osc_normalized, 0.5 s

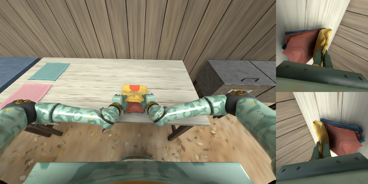R 476 -37 886, 83 28 -49, -51 0 -86, 8. L 470 80 891, 84 -25 -48, 50 2 87, 8. Base. Head 0 52. Camera 137 0 1378, 61 0 -79, 0 -100 0

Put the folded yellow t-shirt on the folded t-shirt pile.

[-0.080, 0.005, -0.208, 0.003, -0.056, -0.002, 0.91, -0.086, -0.009, -0.226, -0.001, -0.052, -0.005, 0.90, 0.000, 0.000, 0.000, 0.000, 0.000]
